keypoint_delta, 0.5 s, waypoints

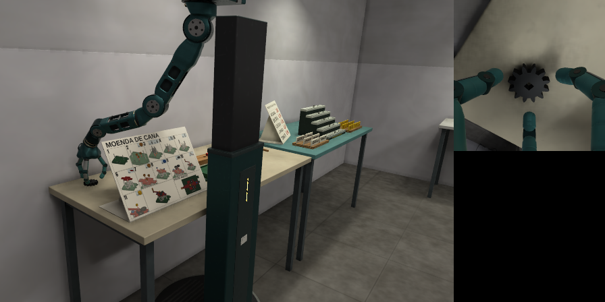R -583 542 1419, 0 100 0, 91 0 -42, 75, tips 0 -46 152, 40 23 153, -39 23 152. Base. Camera 576, 1 27 96, 100 -4 0

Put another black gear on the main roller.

R500518500496500503503501498t500500500i500500500m500500501 B500500500
